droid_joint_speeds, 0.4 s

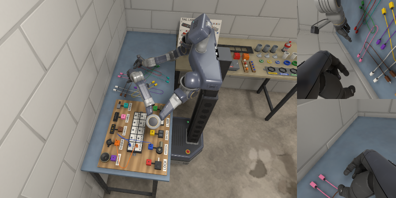R joints 51 41 -87 110 -11 -100 133, 525 -241 136, 66 10 -75, 14 -99 -1, 13, tips 15 27 124, 15 66 126, 7 43 74, -10 40 66, -21 39 59. L joints 40 67 -67 105 75 -65 -57, 510 37 250, 61 -10 -78, 16 99 1, 13, tips 15 -27 124, 15 -67 125, 7 -44 74, -10 -40 66, -21 -39 60. Torso joints 649. Base. Camera 235 1001 1289, 8 -61 -79, -99 -13 0

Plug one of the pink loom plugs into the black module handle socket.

[-0.13, -0.01, 0.09, -0.19, -0.02, 0.03, 0.08, 0.86, 0.000, 0.000, 0.000, 0.000, 0.000, 0.000, 0.000, 0.000, 0.000, 0.000, 0.000, 0.000, 0.000, 0.000, 0.000, 0.00, 0.00, 0.00, 0.00, 0.00, 0.00, 0.00, 0.86, 0.000, 0.000, 0.000, 0.000, 0.000, 0.000, 0.000, 0.000, 0.000, 0.000, 0.000, 0.000, 0.000, 0.000, 0.000, 0.000, 0.000, 0.000, 0.000]
